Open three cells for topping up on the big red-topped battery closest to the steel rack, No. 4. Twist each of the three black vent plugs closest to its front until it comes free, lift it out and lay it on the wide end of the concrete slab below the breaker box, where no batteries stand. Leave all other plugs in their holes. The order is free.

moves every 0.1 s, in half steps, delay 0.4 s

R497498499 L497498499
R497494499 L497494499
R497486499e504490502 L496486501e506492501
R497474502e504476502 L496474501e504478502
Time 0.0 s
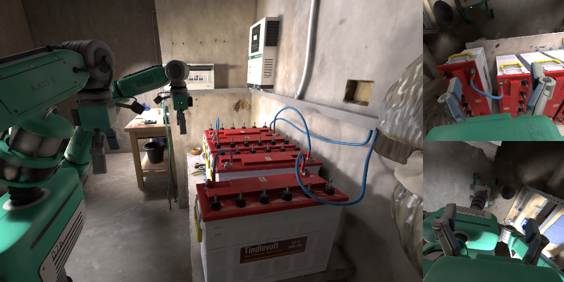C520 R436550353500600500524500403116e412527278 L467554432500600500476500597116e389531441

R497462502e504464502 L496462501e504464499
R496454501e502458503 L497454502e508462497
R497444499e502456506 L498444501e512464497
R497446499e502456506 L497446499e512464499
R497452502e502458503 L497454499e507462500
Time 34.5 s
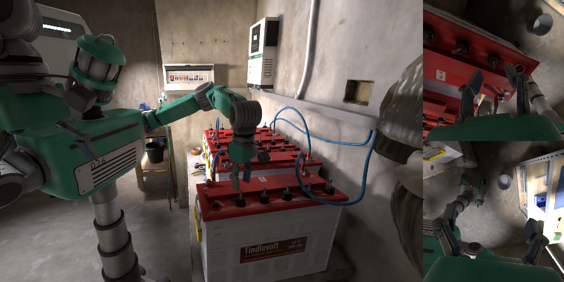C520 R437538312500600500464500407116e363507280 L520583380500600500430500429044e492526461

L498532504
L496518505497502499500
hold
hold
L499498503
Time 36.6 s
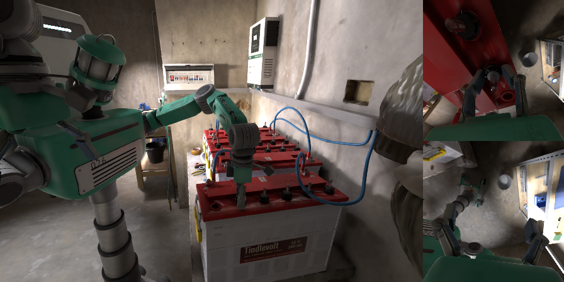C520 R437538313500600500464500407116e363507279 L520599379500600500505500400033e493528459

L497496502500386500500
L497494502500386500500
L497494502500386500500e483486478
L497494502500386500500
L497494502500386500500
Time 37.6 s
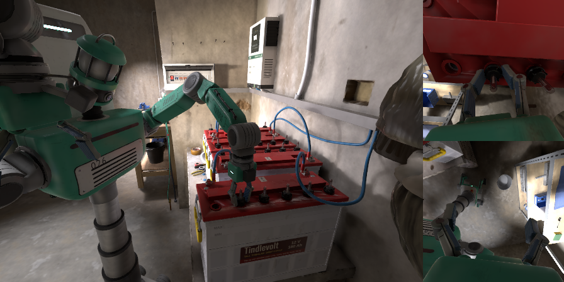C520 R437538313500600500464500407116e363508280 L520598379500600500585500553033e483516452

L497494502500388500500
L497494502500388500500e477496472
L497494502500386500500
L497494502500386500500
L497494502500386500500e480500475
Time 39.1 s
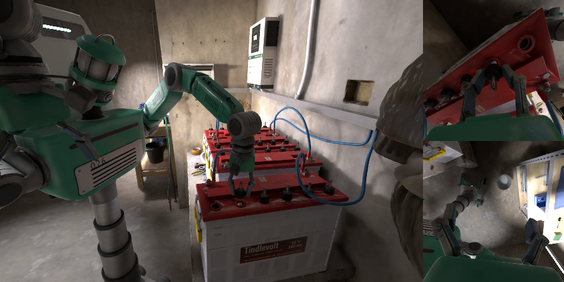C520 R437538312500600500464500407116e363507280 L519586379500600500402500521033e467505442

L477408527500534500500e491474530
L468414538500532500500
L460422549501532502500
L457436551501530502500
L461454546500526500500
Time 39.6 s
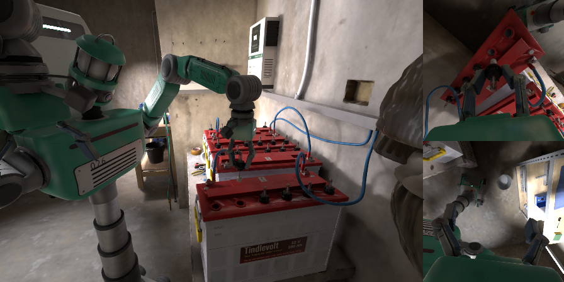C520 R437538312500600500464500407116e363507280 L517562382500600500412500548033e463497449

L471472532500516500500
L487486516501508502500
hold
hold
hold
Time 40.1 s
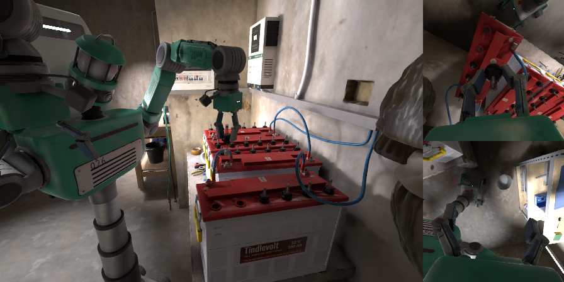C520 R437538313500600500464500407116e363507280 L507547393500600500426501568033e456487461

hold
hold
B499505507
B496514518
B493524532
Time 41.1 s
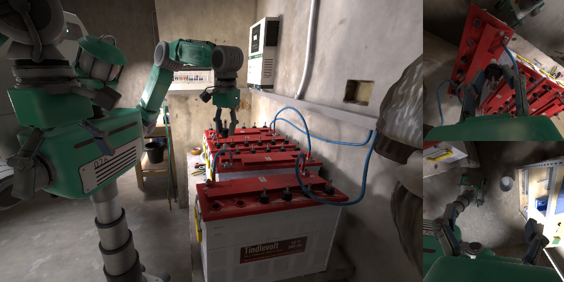C520 R446538324500600501472501404116e376506288 L509547410500600501422499562033e453487478

B481555578
B481554578
B482552574
B483549569
B486544561
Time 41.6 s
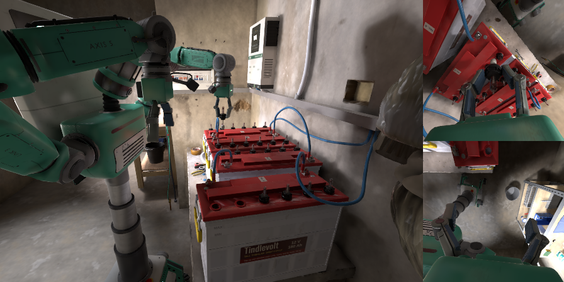C520 R469537377500600499498499400116e411506321 L508547477499600499408499539033e436487524

B488538551
B492530540
B494520527
B498509513
hold
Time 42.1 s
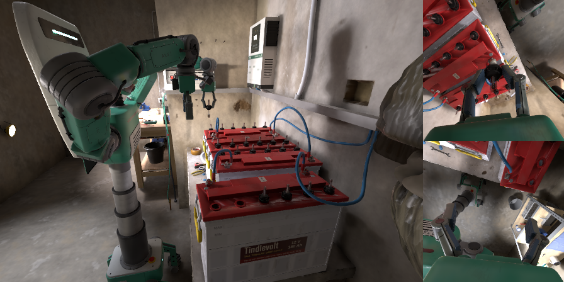C520 R476537425500600499522499403116e433508355 L491547531499600499401500517033e410487558

hold
hold
hold
hold
hold
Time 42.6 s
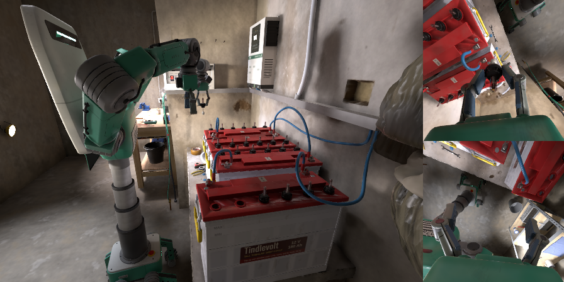C520 R477538434500600500527500404116e437509362 L486547540499600500401499511033e405487564

hold
hold
hold
hold
R497498499 L488500525500506500500 B500500500
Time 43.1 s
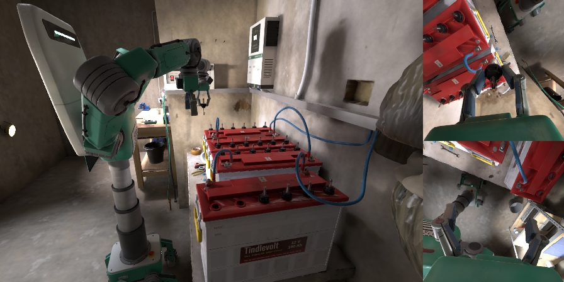C520 R477538434500600500527500404116e437508363 L486547540499600500401499512033e404487565

L476502557502512499500
L467506590499518498500
L461512606499522498500
L460518612500526500500e470502581
R497496502 L461522611501530502500e474510583
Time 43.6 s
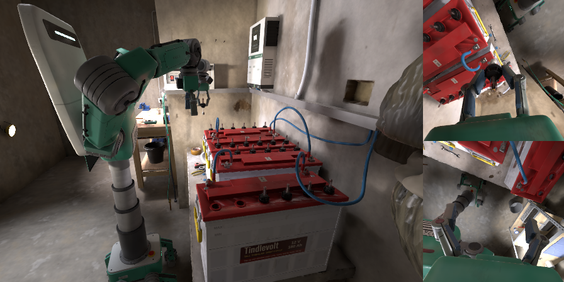C520 R477538434500600500527500404116e437507364 L484547546500600500401500516033e401486569

L464526607500532500500e474514580
L467530605500532500500e474518576
L466536603503534501500e477524573
L467540602503536501500
L470544602500536500500
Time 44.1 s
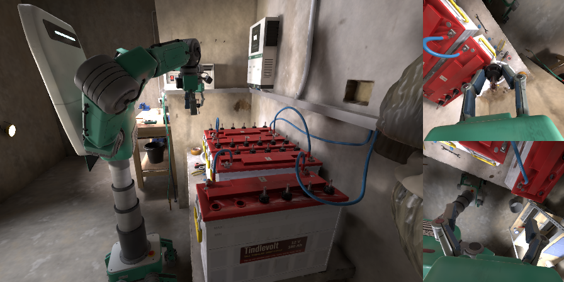C520 R477538435500600500527500404116e437507364 L475553574500600499408500540033e391486591

L471548599500538500500
L472554598500538500500e482544570
L475556594500540500500e485550568
L476558593499540503500e491552562
L477556591499538506500e495552554
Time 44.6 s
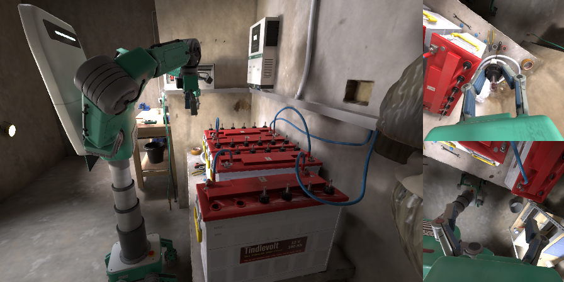C520 R477538434500600500527500404116e437508363 L467565601500600500426500567033e384493610

L476556589496538508500
L476556586495538511500
L477558583498538511500
L478562578498536511500
L479568572497536514500
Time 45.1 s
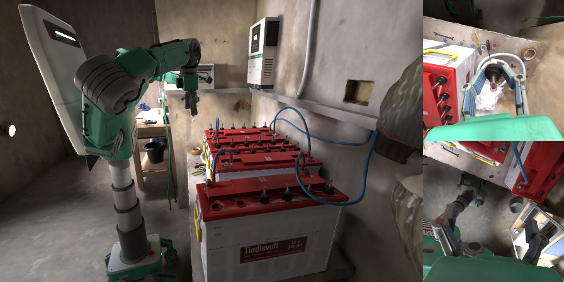C520 R477538435500600500527500404116e437508363 L461581626496600497455500589033e380507627

L481574568497538514500e533554521
L482582563500538514500e537556516
L485588556500536514500e543556510
L485596549501536516500e548556504
L488598539504536517500e553558500
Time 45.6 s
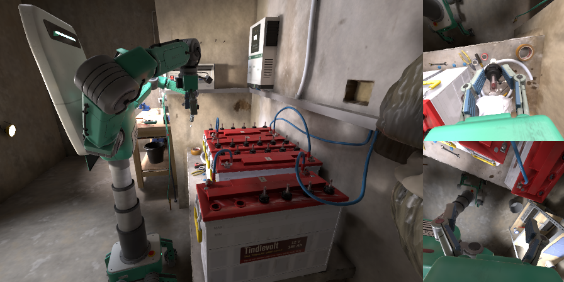C520 R477537435500600500527500404116e437508363 L456599647483598497487501599033e385520634

L490604531506534515500
L494606523505532514500
L496608515505532514500
L497608509506530513500
L497610507507528510500e548576482
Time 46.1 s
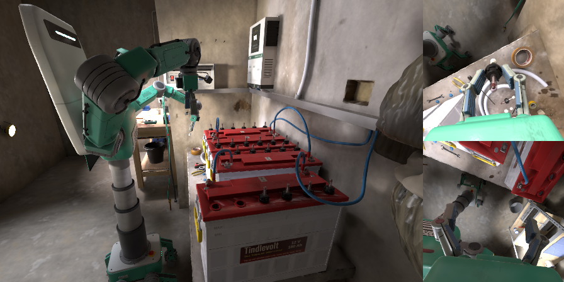C520 R477537435500600500527500404116e437508363 L453626659468595506520500598033e397535635

L496608505507524510507e546582479
L496600505506518508500e539580476
L499588503503512505500e535578476
L499574503e525574480
L498558501e516562484
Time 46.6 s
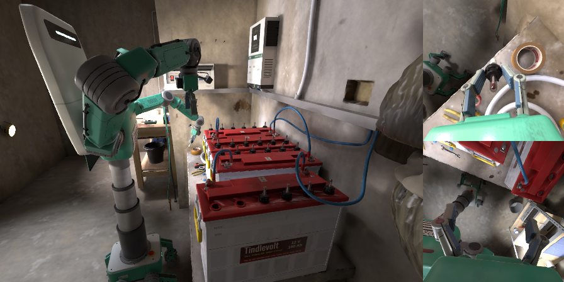C520 R477538435500600500527500404116e437508363 L452656663460590519544501590033e410554631

L498538501
L499526498502500499500
L506518494
L514514488
L518516488
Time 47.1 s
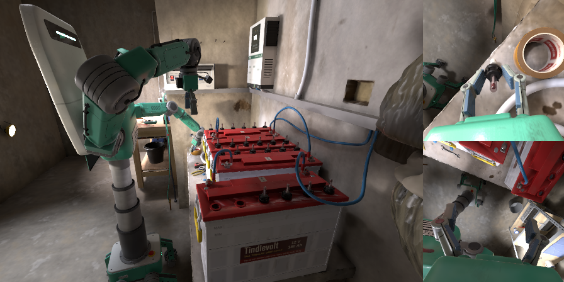C520 R477537435500600500527500404116e437508363 L452675664459588522549501587034e416570627

L517520489
L513524491
L510528493
L507528496
L505520497
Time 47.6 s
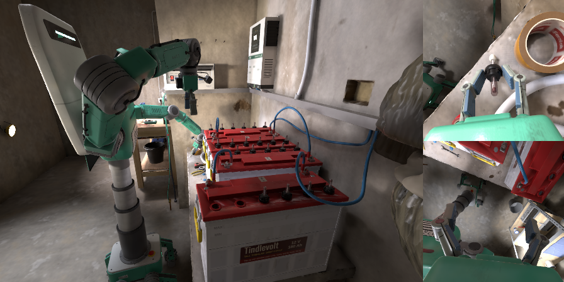C520 R477538434500600500527500404116e437508363 L456680662458588523549500587034e419577622

L501510497
hold
hold
hold
hold
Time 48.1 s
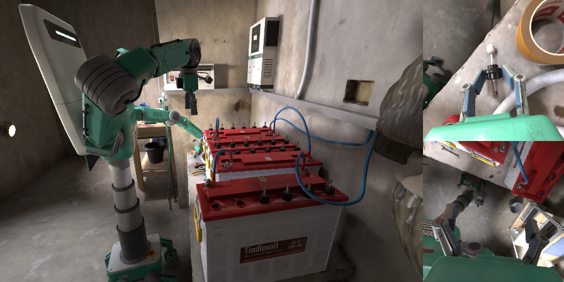C520 R477538435500600500527500404116e437508363 L459686661459588523549500587034e421585618

hold
L498496497
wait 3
L498496497500500500510
hold
hold
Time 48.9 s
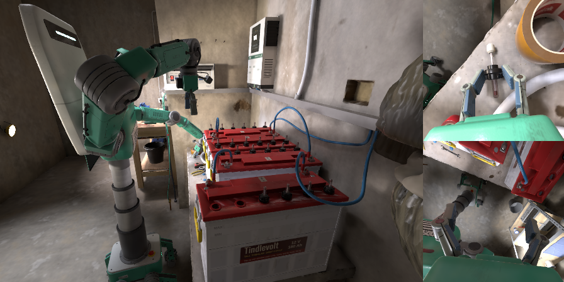C520 R477538435500600500527500404116e437508363 L459686660459588523549500587034e421585618

hold
hold
hold
L497482499
L497460499
L497430499499506498500
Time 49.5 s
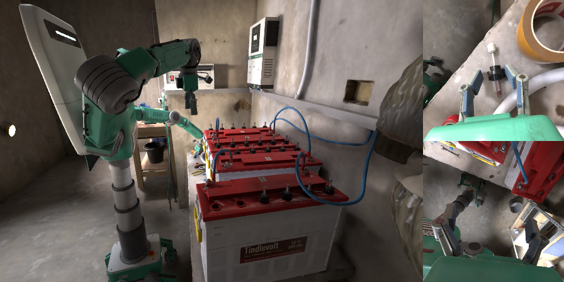C520 R477538435500600500527500404116e437508363 L459686660459588523549500587044e421586617

L496404498499516498500e483400538
L497388499498524497500
L497384499497528495500
L497384499494532494500
L500386500493536493500
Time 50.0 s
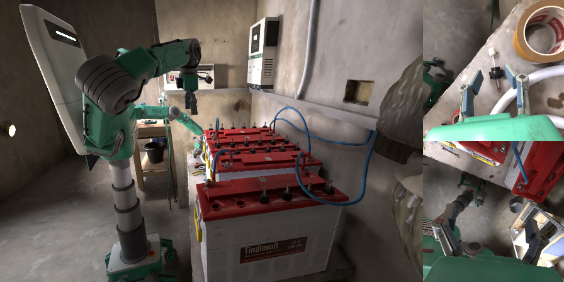C520 R477538435500600500527500404116e437508363 L459674660461589525554500584044e419570623

L500390500493536493500e444420524
L499394498491536494500e441434523
L499398496489536495500e443444519
L502402492491536497500e444450514
L503408486491536497500
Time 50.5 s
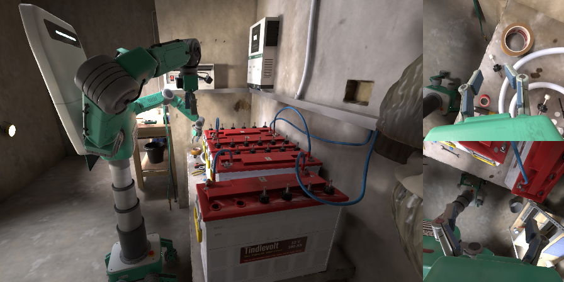C520 R477538435500600500527500404116e437508363 L459647660474592530574499567044e410546630

L505410479491536497500
L508414473491536497500
L509416467491538497500
L510420462489538498500e472480502
L514424457490536500500e481486501
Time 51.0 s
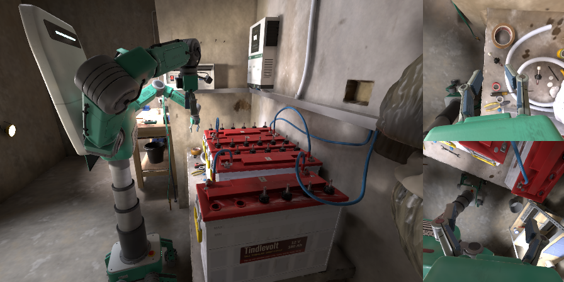C520 R477538435500600500527500404116e437508363 L460619658490595528594500535044e390528636

L514432452490536500500
L516436448488538501500
L517440443489538502500
L517442440491536501500
L520446436491536501500
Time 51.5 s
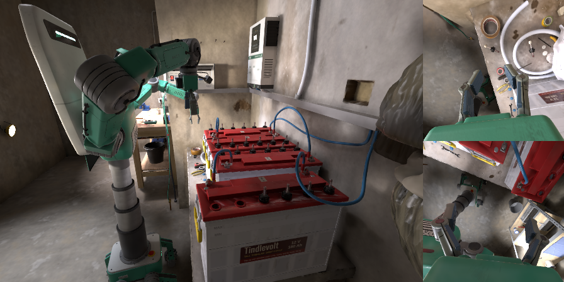C520 R477537435500600500527500404116e437508363 L463601649499598522600500505044e383522636

L518450434489536502500
L519454432491538504500
L519456432491538504500e528494484
L521456431492538503500e531494481
L519456429493538504500e533490478
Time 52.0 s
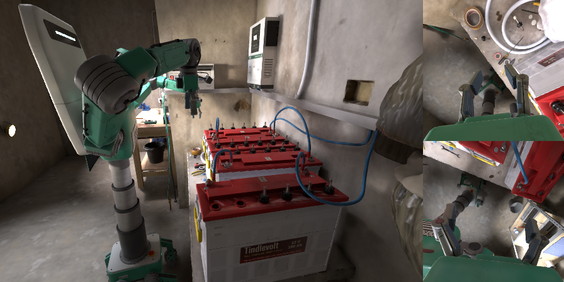C520 R477538435500600500527500404116e437508363 L469585632504599511594500467044e383517633

L521456428493536504500e537488473
L521458428493536504500e540488470
L523460427495538503500e542490466
L523458424495538503500e545490463
L524462421498538504500e547490459
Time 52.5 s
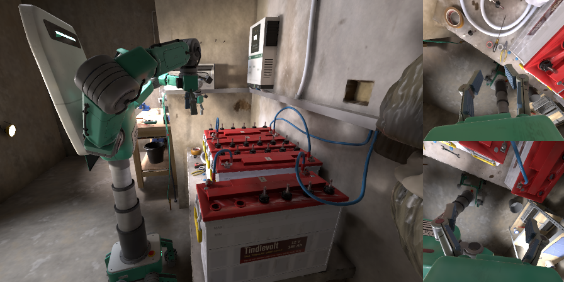C520 R477537435500600500527500404116e437508363 L474575615503600504579500439044e388514629

L528462420498538501500
L529466418500538500500
L529468415500538500500
L533472413500538500500
L538474409499540498500
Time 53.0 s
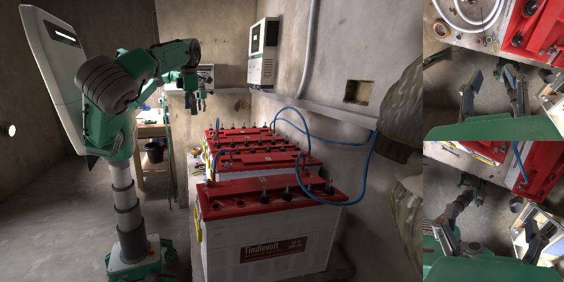C520 R477538435500600500527500404116e437508363 L482564593500600500551500414044e400510618

L540478405499538498500
L542480402500538500500e563514426
L545486399500536500500
L546492401500534500500
L540494410499528498500
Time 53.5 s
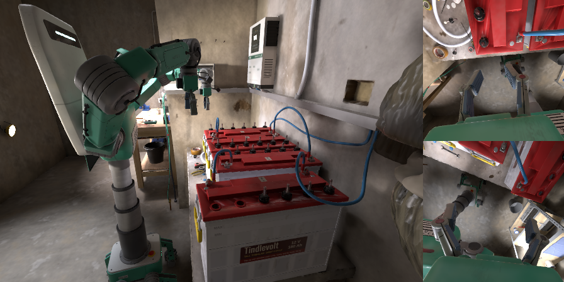C520 R477538434500600500527500404116e437508363 L492557570500600500518500402044e413508602

L533496427499522498500
L520496455499514498500
L507498481
hold
hold
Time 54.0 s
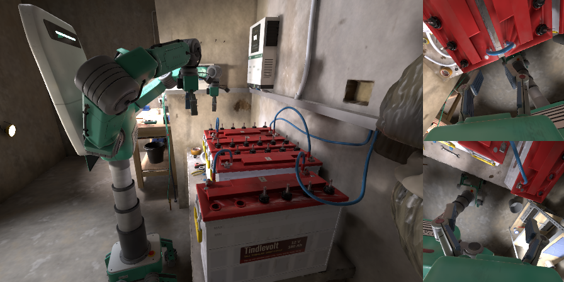C520 R477538434500600500527500404116e437508363 L504555545499600500489500401044e427512580

hold
hold
hold
L495498503
hold
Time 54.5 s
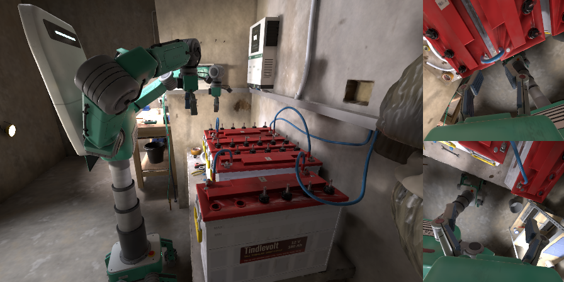C520 R477538434500600500527500404116e437507364 L505556542499600500487500401044e428513577

L496498505
hold
hold
hold
B502495493
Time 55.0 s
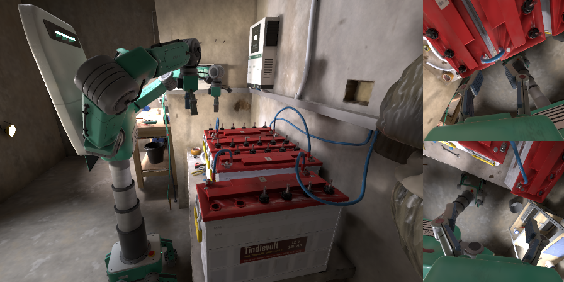C520 R477538434500600500527500404116e437507364 L505556542499600500487500401044e428513578

B506487482
B511477469
B515467457
B518459445
B520452436
B522448429
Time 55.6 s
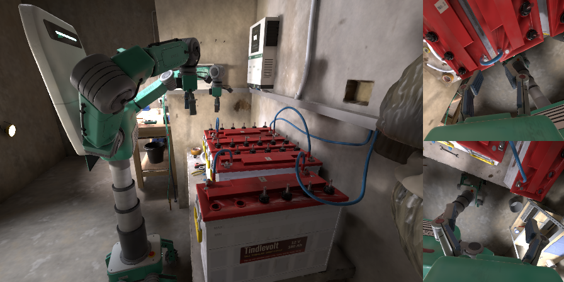C520 R476537432500600499525499403116e436508360 L507556539500600499484499401044e432513574

B524445425
B524444422
B523443422
B522445425
B522449429
